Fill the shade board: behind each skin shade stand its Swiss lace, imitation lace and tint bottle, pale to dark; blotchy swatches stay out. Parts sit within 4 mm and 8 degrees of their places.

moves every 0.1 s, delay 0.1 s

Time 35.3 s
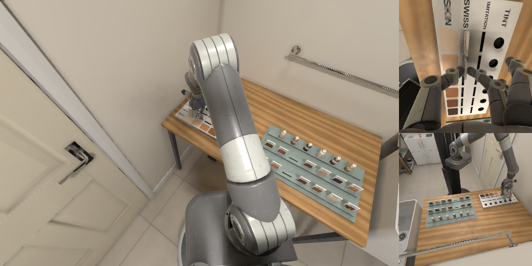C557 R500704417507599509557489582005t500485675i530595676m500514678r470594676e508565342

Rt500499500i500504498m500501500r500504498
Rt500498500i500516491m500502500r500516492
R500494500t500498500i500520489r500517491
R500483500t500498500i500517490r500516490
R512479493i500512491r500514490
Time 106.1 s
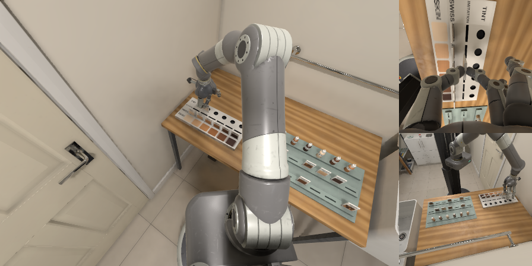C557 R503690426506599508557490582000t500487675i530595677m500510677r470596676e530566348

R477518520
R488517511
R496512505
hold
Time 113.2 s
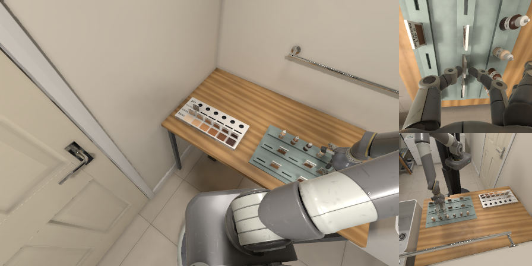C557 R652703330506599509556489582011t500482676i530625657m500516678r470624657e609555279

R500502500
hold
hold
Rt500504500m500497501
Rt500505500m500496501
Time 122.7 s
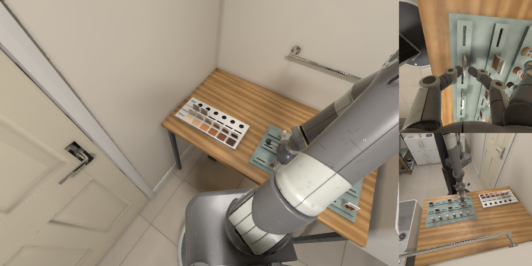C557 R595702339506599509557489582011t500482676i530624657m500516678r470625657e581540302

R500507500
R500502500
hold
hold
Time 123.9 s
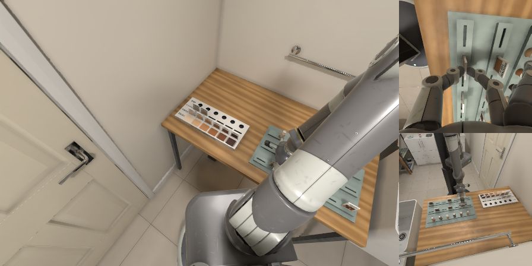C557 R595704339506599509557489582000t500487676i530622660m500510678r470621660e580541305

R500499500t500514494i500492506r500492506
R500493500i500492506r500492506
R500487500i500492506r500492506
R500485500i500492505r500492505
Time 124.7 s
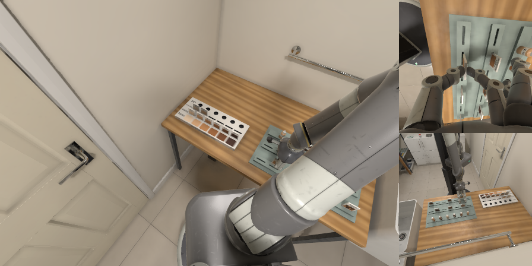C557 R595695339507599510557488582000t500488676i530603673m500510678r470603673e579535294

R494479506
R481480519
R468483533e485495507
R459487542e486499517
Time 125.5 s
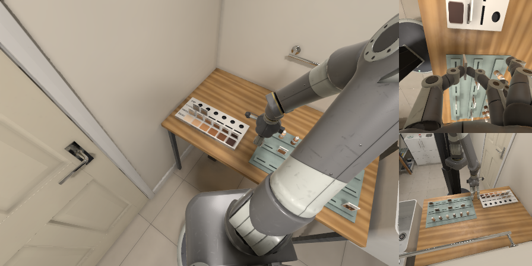C557 R568683367507599509557489582000t500488676i530596675m500510678r470599674e568534304

R456500545e489513532
R456500544e488514532
R455500544e486516532
R456500545e485517532
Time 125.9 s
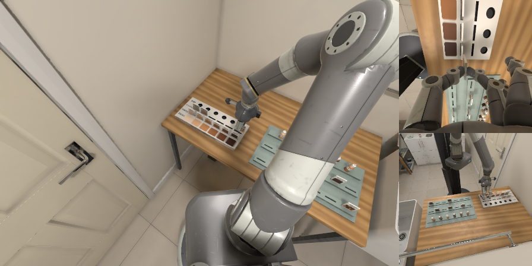C557 R548684387506599509557489582000t500488676i530595676m500510678r470595676e563540318

R456500545501499500500e484519532
R456501544e482521532
R458502543e481523530
R463501538e481521526
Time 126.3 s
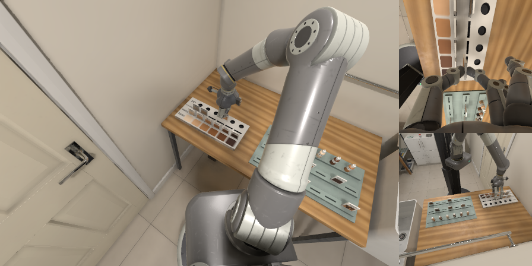C557 R529684407507599509556489582000t500488676i530595676m500510678r470595676e555550333

R470502531e484519521
R480503521
R488506512
R495509506
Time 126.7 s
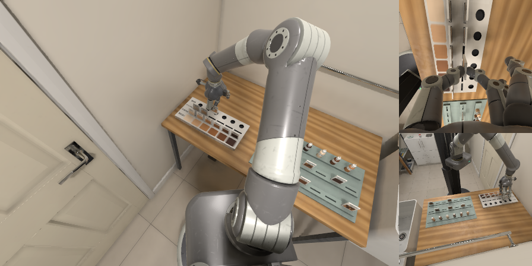C557 R519686417507599509556489582000t500488676i530595676m500510678r470595676e549557340

R499514502
R500520500
R500524499
R500521499
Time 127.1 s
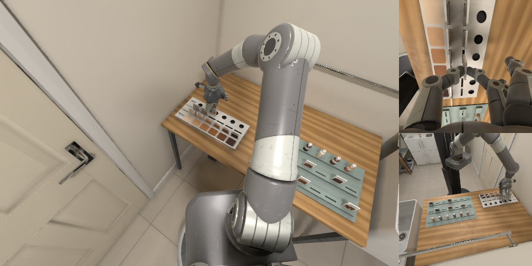C557 R519694417507599509556489582000t500488676i530595676m500510678r470595676e548561344

R500515499
R501508500
hold
R500500500
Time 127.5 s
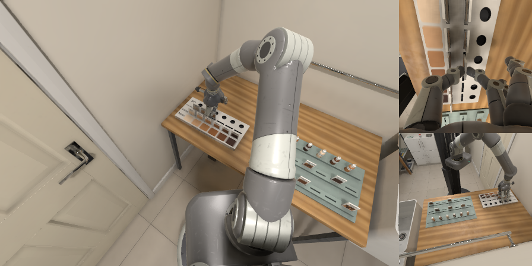C557 R519698417506599509556489582000t500488676i530595676m500510678r470595676e548563345

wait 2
R499501502
R499503503
R499503502499500500500
R500502501
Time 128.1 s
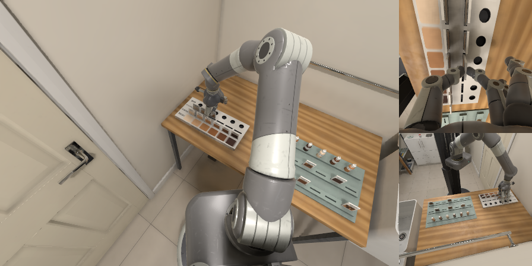C557 R519699418506599509556489582000t500488676i530595676m500510678r470595676e548565346

R500504500
R500508500
R500509500
R500508500
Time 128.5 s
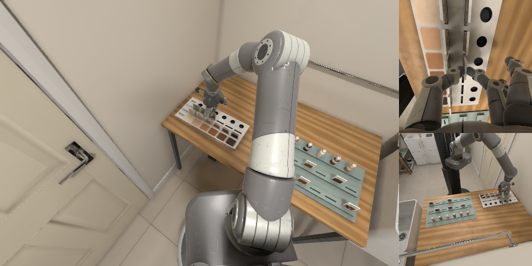C557 R519702418506599509556489582000t500488676i530595676m500510678r470595676e547566347

R500505500
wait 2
Rt500510496m500484493
Rt500504499m500494498
Rt500499500m500501500
Rt500498500m500502500
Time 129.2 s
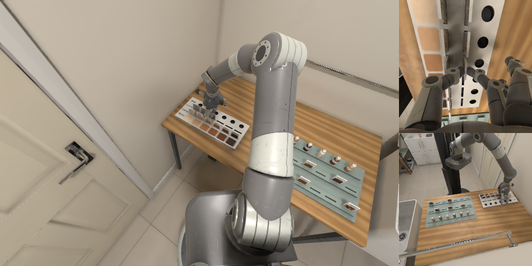C557 R518703418506599509556489582001t500487676i530595676m500511678r470595676e547567348

Rt500496500m500503500
Rt500496500m500503500
Ri500502499r500502499
Ri500512494m500502500r500512494
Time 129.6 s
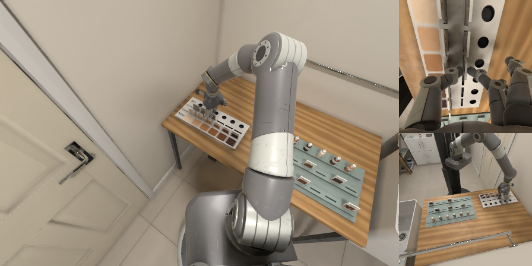C557 R519704418506599509556489582008t500483676i530595676m500514678r470595676e547567348

Ri500517491r500517491
Ri500517490m500501500r500521488
R500498499i500516489r500515490
R500489499i500514489r500512491
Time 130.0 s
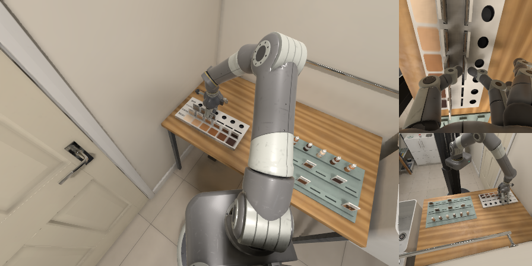C557 R519703418506599509556489582010t500482676i530613666m500515678r470616664e547567348

R503480498r500508493e506488492
R519480488i500506495r500506495e516481485
R538485476r500504497e523477479
R549492469i500502499e527477476
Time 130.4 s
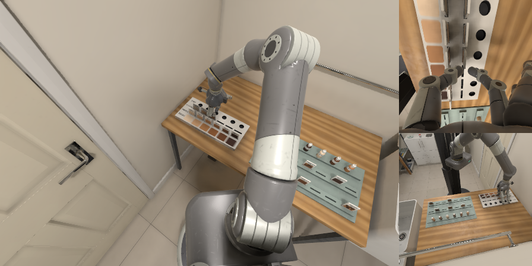C557 R527696412507599509556489582010t500482676i530624658m500516678r470624657e553559341

R553497466e528480476
R553500466e528483476
R553501466e527486475
R553501466e526487475
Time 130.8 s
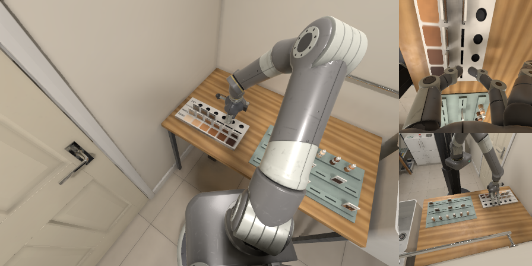C557 R550695398506599509556489582010t500482676i530623659m500516678r470625657e565551330

R553500466i500502498e525489474
R553500466e524490474
R553501465e524492474
R553501466e525494473
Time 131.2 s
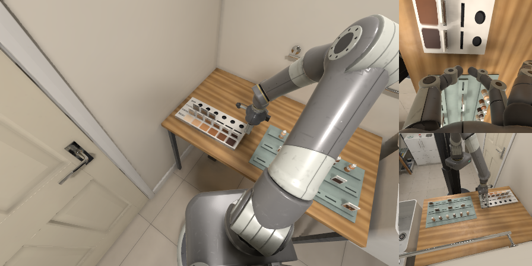C557 R574695382506599509556489582010t500482676i530623659m500516678r470625657e576546318

R553501466500501500500i500503497e525496472
R553501466e524497472
R551501467e523499473
R545502471e521501476
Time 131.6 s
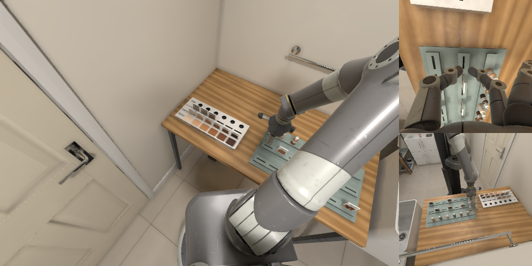C557 R597696367506599510557489582010t500482676i530622659m500516678r470625657e587545305

R537503476e517503480
R525504484e512503488
R514505492e507503495
R506503497e503502500
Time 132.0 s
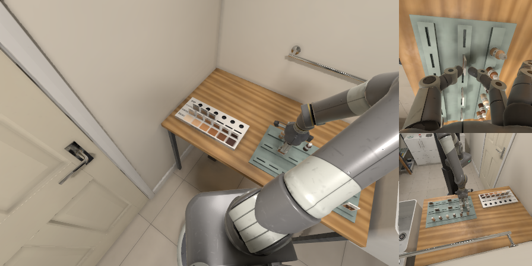C557 R609697360506599510557489582010t500482676i530622659m500516678r470625657e593546299

R502501499e500500501
Re499500501
hold
R500501500
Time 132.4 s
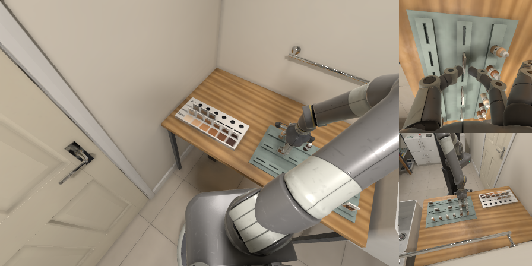C557 R609698359506599509557489582010t500482676i530622659m500516678r470625657e593547299

R500506500
R500512501
R500514501
R499513500
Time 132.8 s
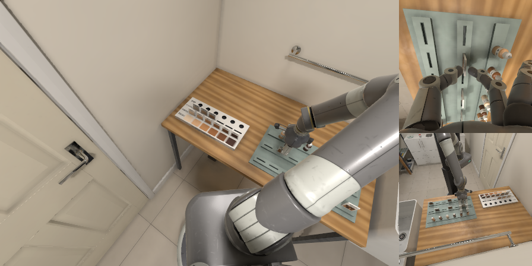C557 R609702359506599509557489582010t500482676i530622659m500516678r470625657e594549302

R499508499
hold
hold
Rt500504500i500502498m500495500
R500500500t500505500m500494500
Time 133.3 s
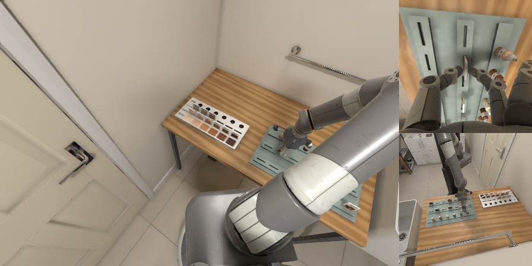C557 R609704359506599509557489582009t500483676i530622659m500515678r470625657e594550304

Rt500505500
Rt500505500i500503497m500494500
Rt500503499m500495498
Rt500507496i500500499m500486493r500497503
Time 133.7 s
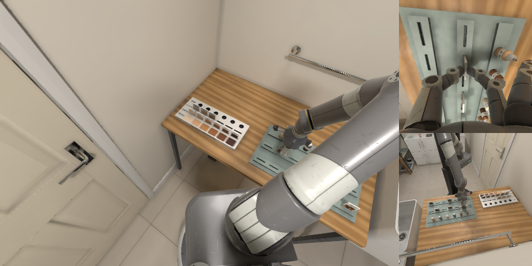C557 R609704359506599509557489582001t500486676i530621660m500511679r470625657e594550304

Rt500512494i500496503m500479489r500493506
Rt500514493i500493505m500478488r500492506
R500498500i500494505r500492506
R500491500i500496503m500479490r500492506
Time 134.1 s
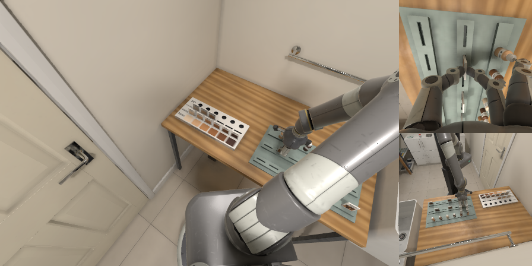C557 R609704359506599509557489582000t500487675i530611669m500509678r470616664e594550304

R499482500r500492505
R497469502i500498501r500492505
R492460505r500492505e486479479
R474468516r500492505e482484494
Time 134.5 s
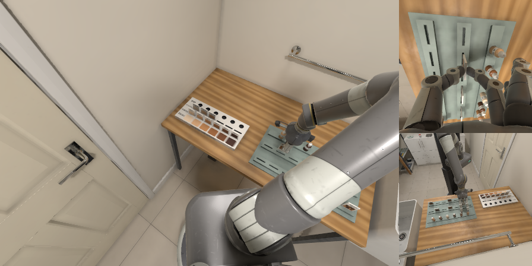C557 R607691360507599510557488582000t500487675i530608670m500509678r470607670e590543297

R457483527i500496502r500492505e479491513
R449494533i500495503r500492504e479497524
R448499533e480502528
R448501532i500495503r500496502e480504529
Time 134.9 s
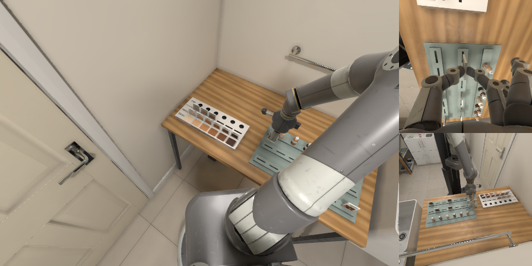C557 R587687373507599509557489582000t500487675i530604672m500509678r470598675e581541305

R447502533r500496501e480506529
R447503533e480508529
R448504533501499500500e480510530
R448505532e479512530
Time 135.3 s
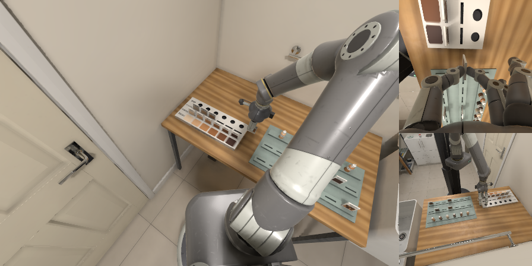C557 R564688388507599509556489582000t500487675i530601674m500509678r470594676e572544319

R448506532e478514530
R449508531e477517530
R451510530e477519529
R458512526e479519527
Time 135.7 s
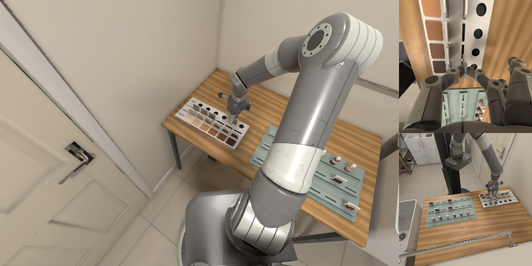C557 R541692402507599509556489582000t500487675i530601674m500509678r470594676e562552332

R466513521e482518523
R479513513e488514516
R490512507e494511510
R497507502
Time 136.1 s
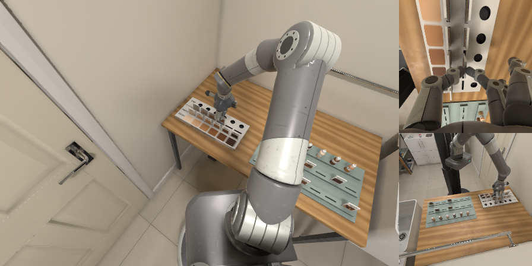C557 R531698408507599509556489582000t500487675i530601674m500510678r470594676e556558340

hold
R500500500
hold
hold
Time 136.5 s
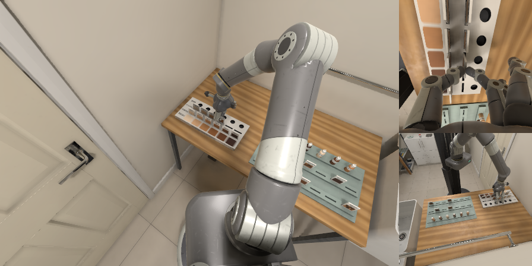C557 R531698409506599510556488582000t500487675i530601674m500510678r470594676e556558340

hold
R500497500498501498500
R501495500496502496500
hold
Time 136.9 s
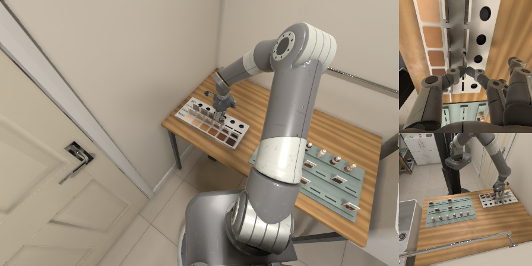C557 R531697409509599507557489581000t500487675i530601674m500510678r470594676e554559341

R500499500499500498500
R500499500500500499500
hold
R500500500
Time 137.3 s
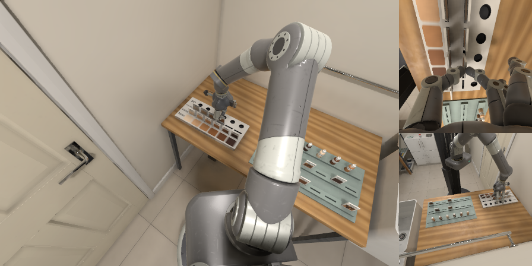C557 R531697409511599506557489581000t500487675i530601674m500510678r470594676e553559341

R500501503
R499502505500500501500
R499503503
R500503501
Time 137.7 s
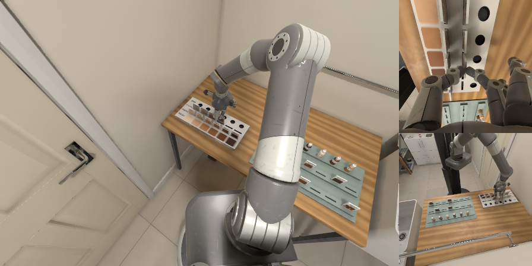C557 R531698410510599506557490581000t500487675i530601674m500510678r470594676e554560342

R500505500
R500508500
R500509500
R500508500
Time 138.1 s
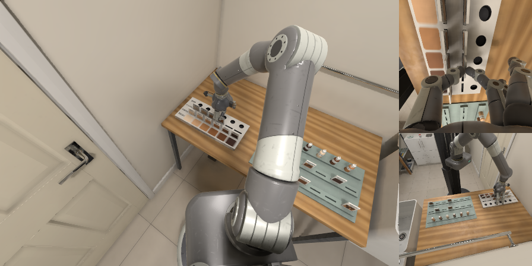C557 R530701410510599506557490581000t500487675i530601674m500510678r470594676e553562343

hold
R500501500
hold
hold
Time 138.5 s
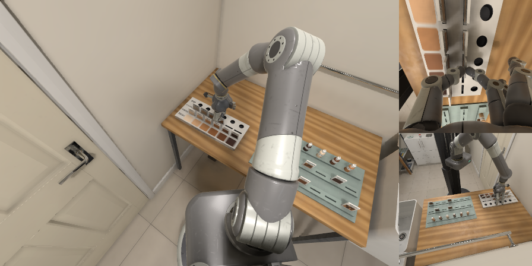C557 R530702410510599506557489581000t500488675i530601674m500510678r470594676e553562344

Rt500510496m500483492
Rt500503499m500494498
Rt500499500m500501500
Rt500498500m500502500
Rt500497500m500503500
Rt500496500m500503500
Ri500503498m500504500r500504498
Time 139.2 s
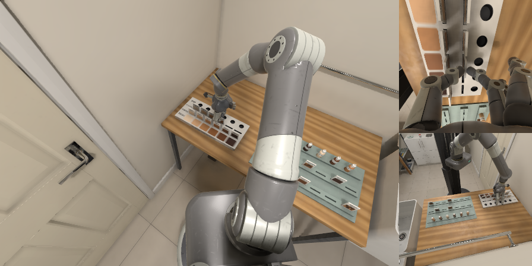C557 R530702410510599506557489581004t500485675i530601674m500513678r470594676e553562344

Rt500498500i500510494r500512494
R500498500i500514491r500516491
R500489500i500514490r500521488
R502481497i500512491
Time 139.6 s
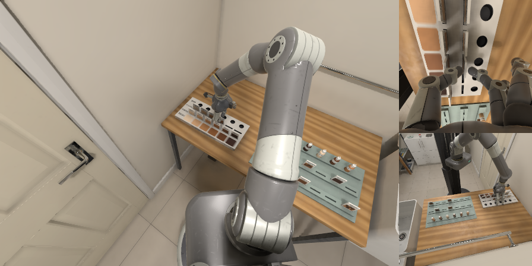C557 R530701410510599506557489581010t500483675i530611668m500516678r470606670e553561343

R516482484i500511491r500511493
R531487470r500508494e519477476
R540492462t500499501i500505496e524477473
R543496459500499501500r500504497
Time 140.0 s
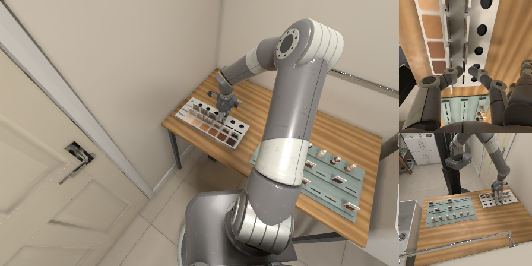C557 R540694401510599507557489581010t500483675i530623659m500516678r470622659e560552333

R543499458i500501499r500502498
R544500457
R544500458500501500500
R544500458
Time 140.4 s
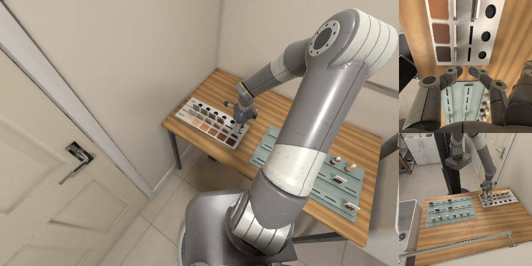C557 R559694382509599507556489582011t500482676i530624658m500516678r470624657e567544320

R543500458500500501500e521489470
R544500457
R544500457500500501500
R543501458
